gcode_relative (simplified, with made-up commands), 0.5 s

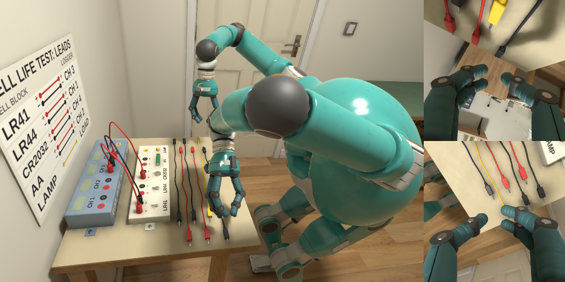R 424 -198 121, -1 13 -99, 91 -42 -6, 18, tips 0 -18 145, 12 17 147, -12 17 146. L 411 178 64, 1 75 -66, -91 -27 -32, 18, tips 0 18 145, 12 -17 147, -12 -17 146. Base. Camera 553 550 526, -18 -82 -55, -98 16 8

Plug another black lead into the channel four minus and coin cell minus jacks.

T1 G91 G1 X0.0 Y0.0 Z0.0 A0.0 B0.0 C0.0 S18.0
T2 G91 G1 X0.9 Y18.6 Z-37.9 A0.0 B0.0 C-0.5 S17.7
